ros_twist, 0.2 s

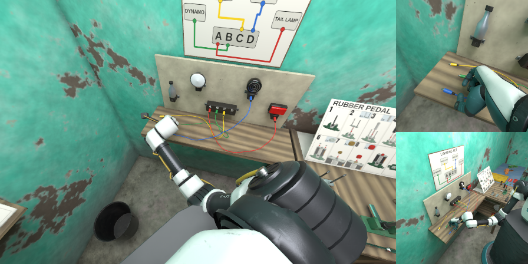R 579 -266 37, 36 19 -91, 57 -82 5, 10, tips 18 29 106, 18 65 108, 7 44 74, -10 40 66, -21 39 59. Base. Head -41 48. Camera 70 -54 639, 48 -43 -76, -65 -76 2

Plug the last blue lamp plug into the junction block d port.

twist: {linear: {x: 0.051, y: 0.037, z: -0.061}, angular: {x: 0.00, y: 0.00, z: 0.02}}
gripper: {position: 0.010}
thumb: {thumb_x: 0.000, thumb_y: 0.000, thumb_z: 0.000}
index: {index_x: 0.000, index_y: 0.000, index_z: 0.000}
middle: {middle_x: 0.000, middle_y: 0.000, middle_z: 0.000}
ring: {ring_x: 0.000, ring_y: 0.000, ring_z: 0.000}
little: {little_x: 0.000, little_y: 0.000, little_z: 0.000}
cmd_vel: {linear: {x: 0.000, y: 0.000}, angular: {z: 0.00}}
head: {pan: 0.00, tilt: 0.00}
